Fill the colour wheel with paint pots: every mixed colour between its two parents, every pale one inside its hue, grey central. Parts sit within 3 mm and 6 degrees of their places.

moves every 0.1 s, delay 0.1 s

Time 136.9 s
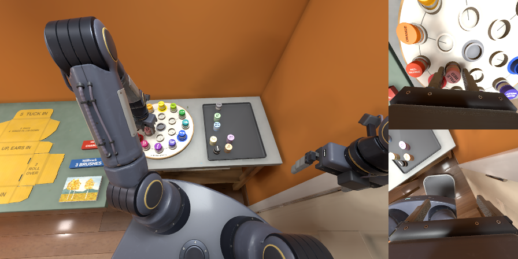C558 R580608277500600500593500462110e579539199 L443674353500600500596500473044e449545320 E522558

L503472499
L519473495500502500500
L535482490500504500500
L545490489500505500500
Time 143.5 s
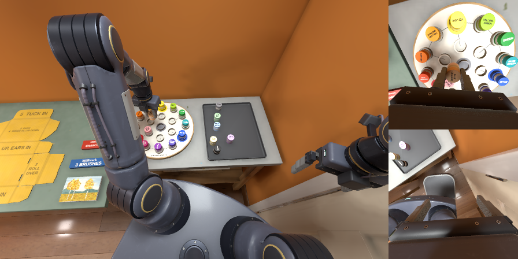C558 R580608277500600500593500462110e579539199 L445663369500600500597500477031e453545320 E522558

L493517502
L499509500
hold
hold
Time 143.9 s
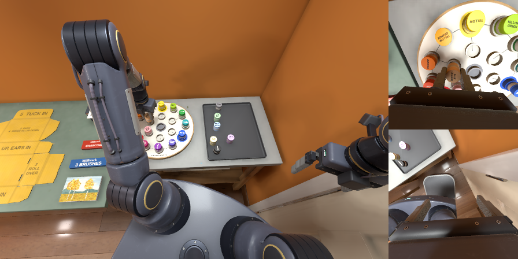C559 R580608276500600500593500462110e579539199 L442669370500600500598500478031e452548324 E522558

hold
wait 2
L501499499
hold
L501499498
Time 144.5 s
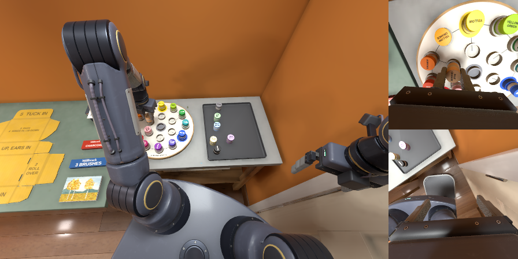C558 R580608277500600500593500462110e579539199 L442669370500600500598500478031e452548324 E522558

hold
hold
hold
L499503499
L499506499
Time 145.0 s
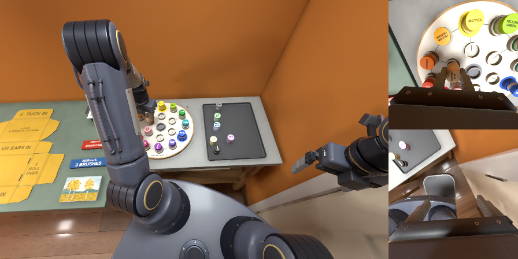C558 R580608277500600500593500462110e579539199 L442670370500600500598500478031e452548324 E522558

L499510499
L500512499
L500508500
L500502499
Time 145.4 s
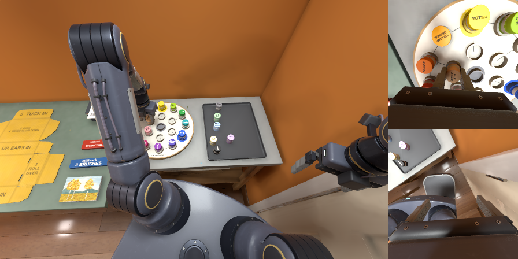C559 R580608277500600500593500462110e579539199 L442674370500600500598500478031e452550327 E522558

L500500499
hold
L500500499500500500513
hold
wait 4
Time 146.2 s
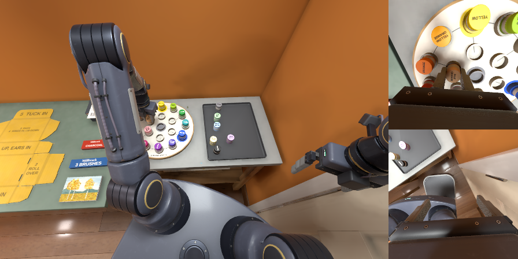C558 R580608277500600500593500462110e579539199 L442674370500600500598500478031e452550327 E522558

hold
hold
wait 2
L500483499
L504469498
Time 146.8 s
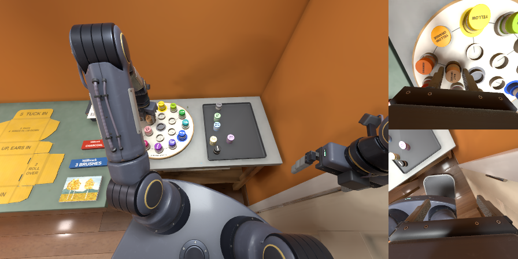C559 R580608276500600500593500462110e579539199 L442674369500600500598500478044e452549325 E522558

L522472491500502500500
L540484485500503500500
L550493482500503500500
L551498480500504500500
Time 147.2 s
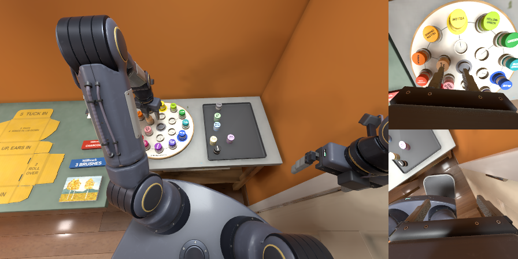C558 R580608277500600500593500462110e579539199 L454663366500600500597500475044e458542317 E522558

L553499480500505500500e528494490
L552499480500504500500
L553500480500504500500
L552500480500505500500
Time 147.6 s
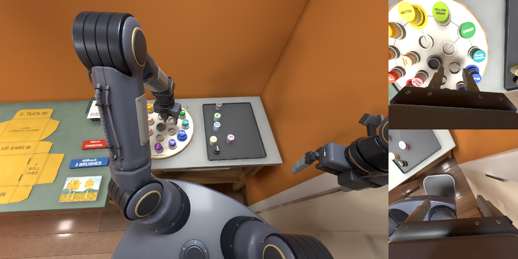C558 R580608277500600500593500462110e579539199 L477663357500600500595500469044e470540313 E522558

L551499481500505499500
L551499481500505499500
L552500481500504500500
L550502481500504500500
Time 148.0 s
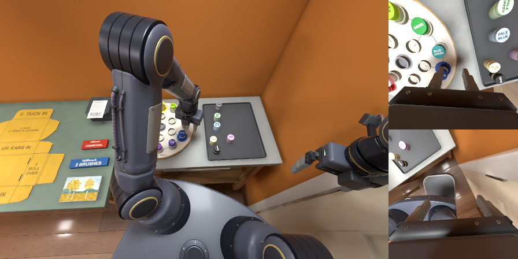C558 R580608277500600500593500462110e579539199 L500663349500600501593501462044e483540308 E522558

L546504483500504499500
L541505485499503499500
L529508489
L518510492
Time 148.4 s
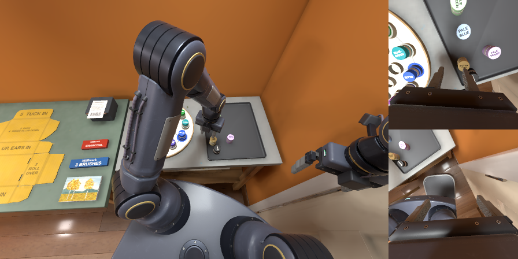C558 R580608277500600500593500462110e578539199 L520666342500600500591500458044e494543306 E522558

L507506497
hold
hold
L499499499
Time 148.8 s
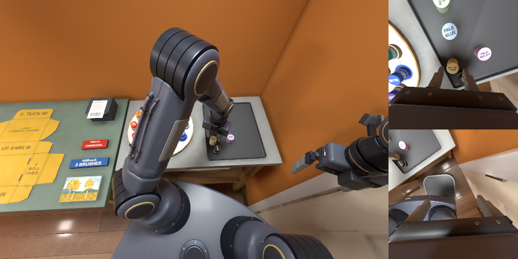C558 R580608277500600500593500462110e578539199 L523668341500600500591500458044e495544307 E522558

hold
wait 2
L498499500
hold
hold
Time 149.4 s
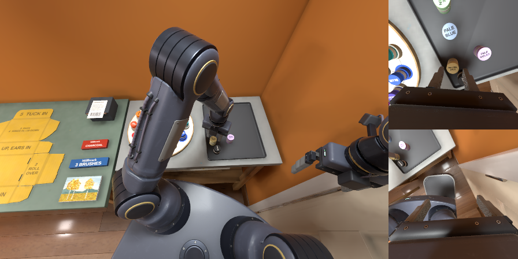C558 R580608277500600500593500462110e578539199 L522668341500600500591500458044e495544307 E522558

L499500499
hold
L499503499
L499509499
L500515499
L500520499
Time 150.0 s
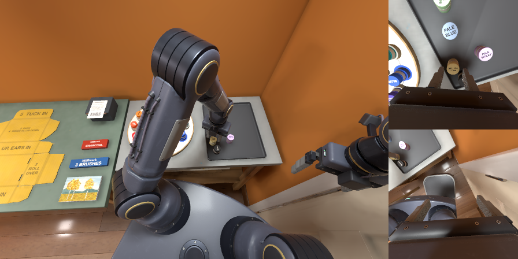C558 R580608277500600500593500462110e578539199 L523671341500600500591500458044e497546309 E522558

L499519499501501500479
L499511499
L499504500500500500500
hold
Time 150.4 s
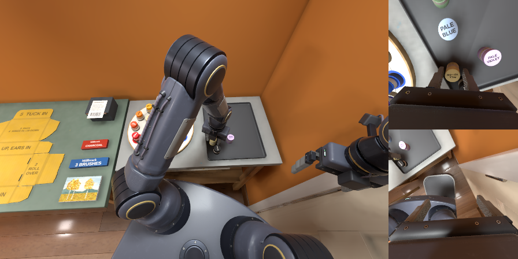C558 R580608276500600500593500462110e578539199 L523677341500600500590500457041e500550311 E522558

hold
hold
L499499499500500500490
L499499499500500500490
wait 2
L499488500
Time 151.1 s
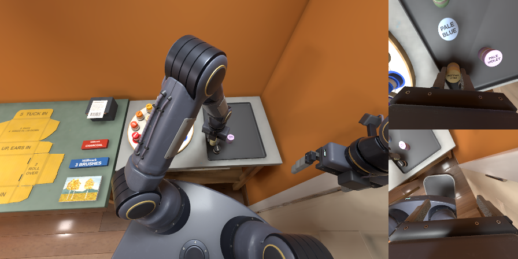C558 R580608276500600500593500462110e578539199 L523677341500600500590500457031e500550311 E522558

L498475500
L494465502
L488462505500499500500
L475470513500498500500e475484492
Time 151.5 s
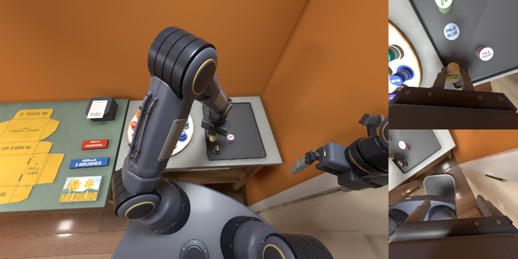C558 R580608276500600500593500462110e578539199 L520664342500600500591500458031e492542305 E522558

L462482520500497500500
L456492524500497500500
L455497524500497500500
L455499524500496500500
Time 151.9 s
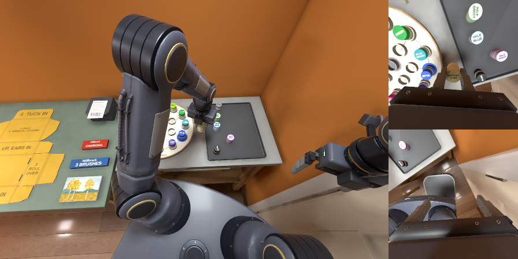C558 R580608277500600500593500462110e578539199 L502659352500600500592500462031e480539308 E522558

L455499525501496500500
L454499525501496500500
L454500524500496500500
L454500524500496501500
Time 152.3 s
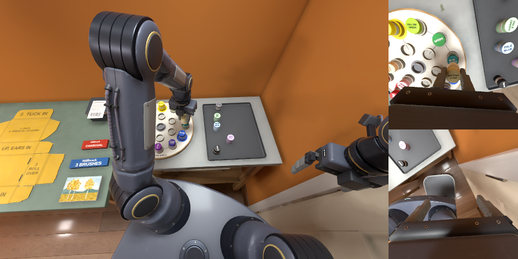C558 R580608277500600500593500462110e579539199 L483659363501600500595499468031e470541314 E522558

L455500524500497501500
L455501525500497500500
L456505524501497500500
L464513519501498500500
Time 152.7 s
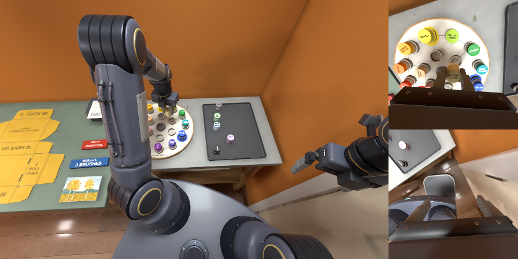C558 R580608277500600500593500462110e579539199 L463661374500600500596500472031e462545321 E522558

L473519514500498500500
L484519508
L495516502
L499509499
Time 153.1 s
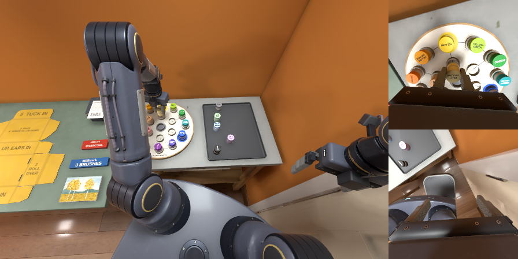C559 R580608276500600500593500462110e579539199 L456669378500600500596500474031e460550328 E522558

hold
L500499499
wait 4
L501499499
hold
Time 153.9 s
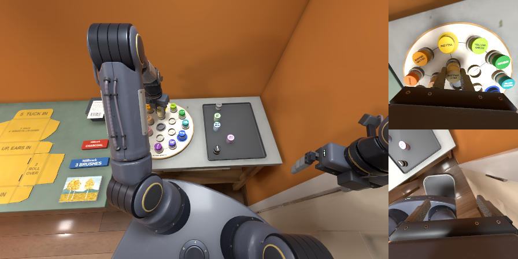C559 R580608276500600500593500462110e579539199 L456669378500600500597500474031e460551328 E522558

hold
hold
L499503500
L499506500e505504504
L500510500e505506506
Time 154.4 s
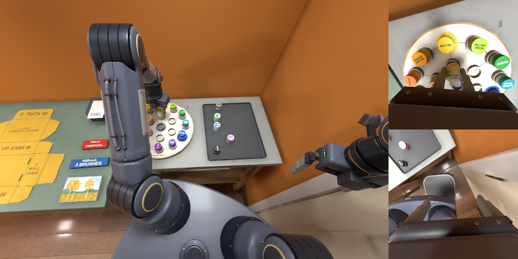C558 R580608276500600500593500462110e579539199 L456671378500600500597500474031e461552329 E522558

L500512499501500500513
L499508499
L500502499500500500500
hold
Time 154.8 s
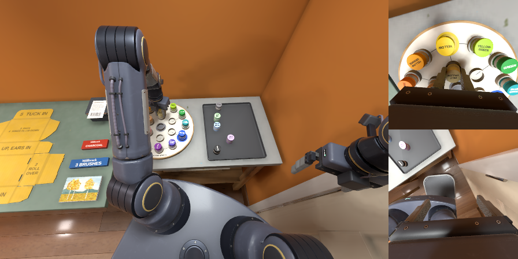C558 R580608276500600500593500462110e579539199 L456674378500600500597500474036e461554331 E522558

hold
hold
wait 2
L500485499
L503473499
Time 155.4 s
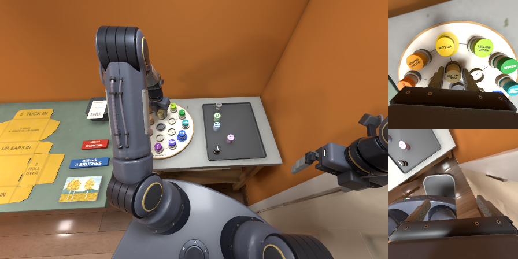C559 R580608276500600500593500462110e579539199 L456672378500600500597500474044e461552329 E522558

L518473498500501500500
L534481498500502500500
L543490498500503500500
L548496498500503500500
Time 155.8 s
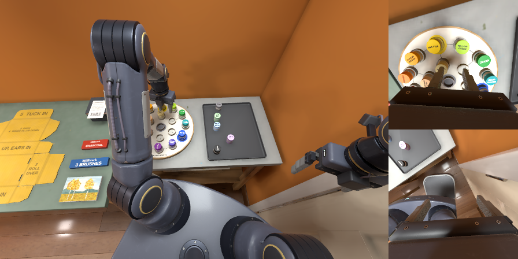C558 R580608277500600500593500462110e579539199 L468664378500600500596500471044e466548324 E522558

L550499497500503500500
L550499497500504500500
L548499498500504500500
L550500498500504500500
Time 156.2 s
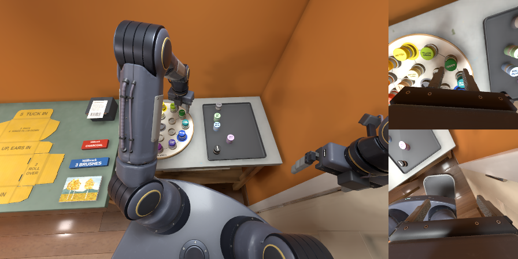C558 R580608276500600500593500462110e579539199 L490663377500600500594500466044e478549324 E522558

L550500498500504500500
L549500497500504499500
L548501497500504499500
L548502498500504500500e529512498
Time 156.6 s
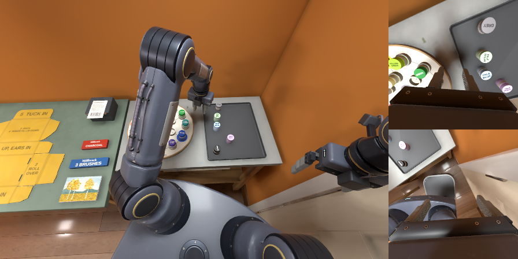C558 R580608276500600500593500462110e578539199 L512664376500600500592500461044e489553323 E522558

L544503498500503500500e528513498
L536505498
L524508498500501499500
L515509499
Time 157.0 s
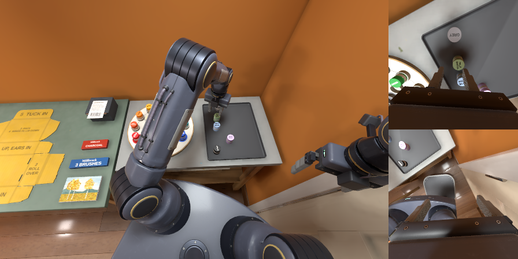C558 R580608276500600500593500462110e578539199 L528667376500600500591500458044e499558323 E522558

L506506500
hold
hold
L499499499
hold
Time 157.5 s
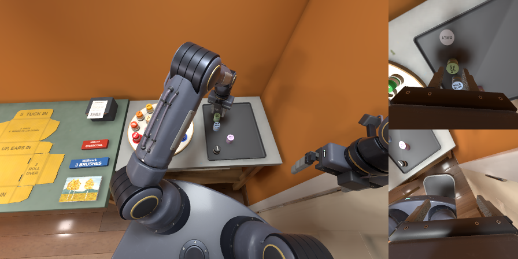C558 R580608276500600500593500462110e578539199 L530668376500600500591500458044e500560323 E522558

hold
hold
L498499500
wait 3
L499506499
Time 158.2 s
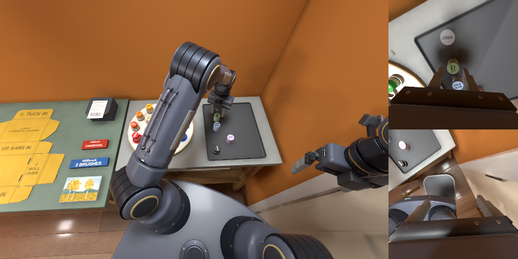C558 R580608276500600500593500462110e578539199 L530668376500600500591500458044e500559323 E522558

L499512499
L499518499
L500521500501500500479
L500515500
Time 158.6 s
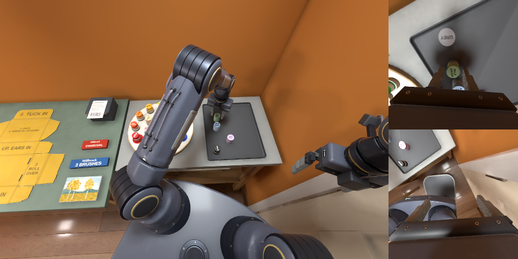C559 R580608276500600500593500462110e578539199 L530676376500600500591500458044e502563326 E522558

L499507499
L499502499
hold
L499501499500500500490
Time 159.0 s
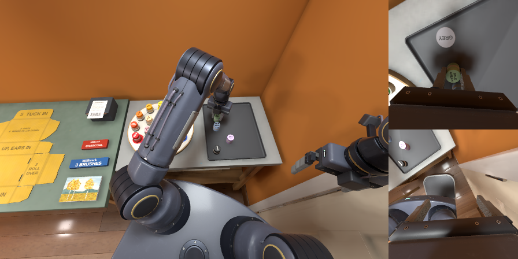C558 R580608276500600500593500462110e578539199 L530677376500600501591500458031e502564326 E522558

L499501499500500500490
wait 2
L499488499
L498474499
L492462499
L482460497499499500500
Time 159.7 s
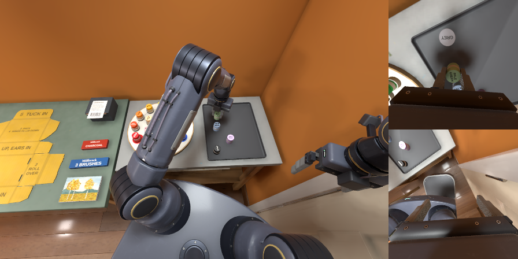C559 R580608276500600500593500462110e578539199 L529668376500600501591500458031e499559323 E522558

L466469496499497500500
L452482496500497500500
L446493496500496500500
L444498495500496500500
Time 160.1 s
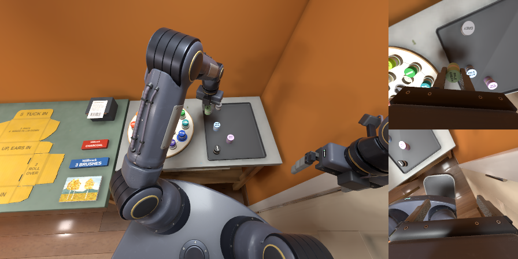C558 R580608276500600500593500462110e578539199 L510659374501600500592500462031e486549320 E522558

L445499495500496501500e475489496
L444499494500496501500e475491496
L445501494500496500500e473493499
L446504495500496500500
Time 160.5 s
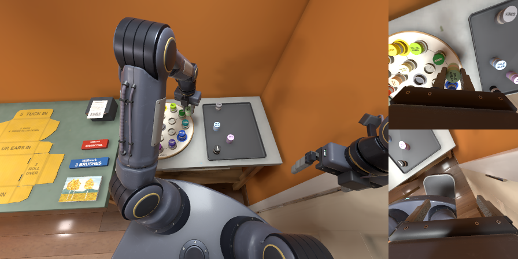C558 R580608276500600500593500462110e578539199 L486659372500600500595500468031e474544319 E522558

L454512496500497500500
L463519496500498500500
L479520498
L492518498
